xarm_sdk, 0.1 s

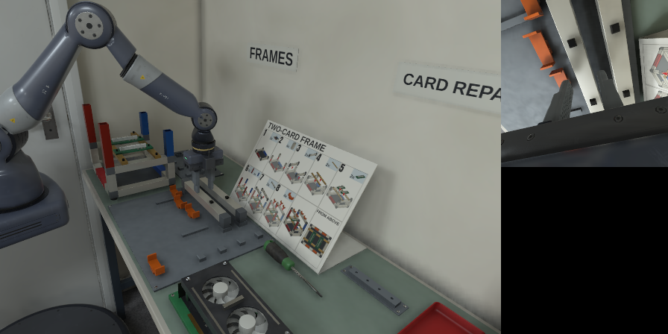R 494 -266 79, 0 0 -100, 98 -22 0, 37. Base. Camera -63 -953 547, 68 61 -41, 68 -73 5
arm.set_servo_cartesian([493.7, -266.1, 79.3, -179.7, -0.2, 77.2])
arm.set_gripper_position(282)
base.move(0.0, 0.0, 0.0)

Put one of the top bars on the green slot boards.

arm.set_servo_cartesian([493.1, -268.2, 72.7, -179.7, -0.1, 78.3])
